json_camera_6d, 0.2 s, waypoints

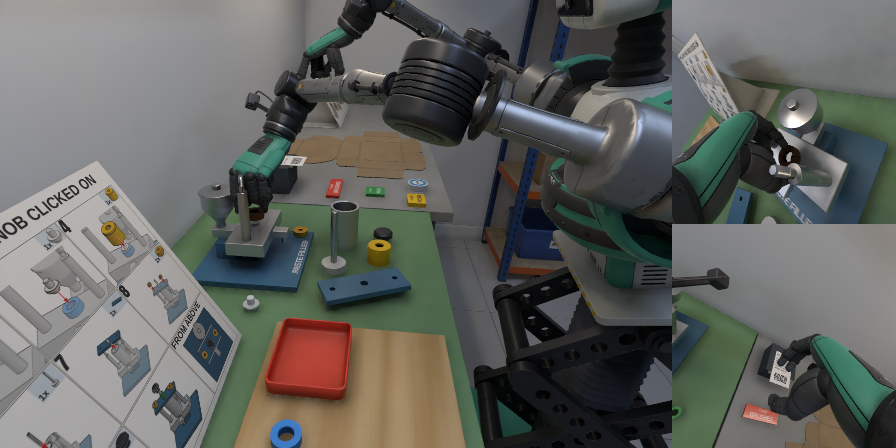R -32 -290 893, -2 89 46, -96 -14 23, 42, tips 15 18 124, 24 75 125, 6 76 125, -10 40 66, -22 39 59. L -148 -27 738, -2 89 46, 63 -35 70, 16, tips 15 -25 124, 15 -69 125, 6 -44 67, -10 -40 59, -21 -40 54. Base. Camera 422, 2 -89 -46
{"right": {"position": [-0.032, -0.290, 0.893], "rotation": [-0.269, 0.439, -0.857, -0.963, -0.141, 0.230], "gripper": 0.042, "thumb": [0.015, 0.018, 0.124], "index": [0.024, 0.075, 0.125], "middle": [0.006, 0.076, 0.125], "ring": [-0.010, 0.040, 0.066], "little": [-0.022, 0.039, 0.059]}, "left": {"position": [-0.148, -0.027, 0.738], "rotation": [-0.779, -0.299, 0.551, 0.627, -0.349, 0.697], "gripper": 0.016, "thumb": [0.015, -0.025, 0.124], "index": [0.015, -0.069, 0.125], "middle": [0.006, -0.044, 0.067], "ring": [-0.010, -0.040, 0.059], "little": [-0.021, -0.040, 0.054]}, "base": [0.000, 0.000, 0.000]}

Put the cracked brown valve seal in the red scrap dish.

{"right": {"position": [-0.033, -0.289, 0.894], "rotation": [-0.270, 0.440, -0.857, -0.963, -0.140, 0.231], "gripper": 0.042, "thumb": [0.015, 0.018, 0.124], "index": [0.024, 0.076, 0.125], "middle": [0.006, 0.076, 0.125], "ring": [-0.010, 0.041, 0.066], "little": [-0.021, 0.039, 0.059]}, "left": {"position": [-0.149, -0.027, 0.738], "rotation": [-0.778, -0.301, 0.552, 0.628, -0.349, 0.695], "gripper": 0.001, "thumb": [0.017, -0.041, 0.120], "index": [0.017, -0.053, 0.120], "middle": [0.006, -0.044, 0.065], "ring": [-0.010, -0.041, 0.057], "little": [-0.021, -0.041, 0.052]}, "base": [0.000, 0.000, 0.000]}
